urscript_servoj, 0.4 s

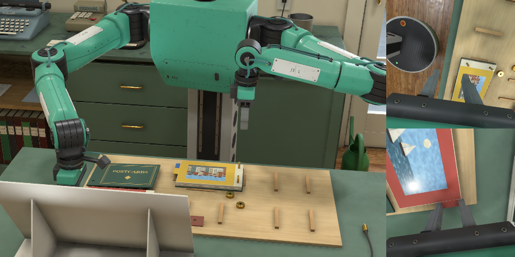R joints 85 19 -92 57 -93 84 -63, 759 -148 30, 0 0 -100, 98 20 0, 31. L joints 82 57 -72 139 96 -101 2, 380 218 152, 0 0 -100, 98 18 0, 44. Torso joints 596. Base. Camera 1910 500 915, -86 -24 -45, -28 96 2
servoj([1.4749, 0.3300, -1.5977, 0.9950, -1.6191, 1.4695, -1.1030]) # right
rq_move(183) # right
servoj([1.4370, 0.9880, -1.2570, 2.4185, 1.6718, -1.7631, 0.0419]) # left
rq_move(153) # left
set_torso([0.596])
set_base([0.000, 0.000, 0.0000])

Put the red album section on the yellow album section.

servoj([1.5109, 0.3448, -1.5868, 1.0536, -1.6054, 1.5091, -1.0609]) # right
rq_move(254) # right
set_base([0.000, 0.000, 0.0002])
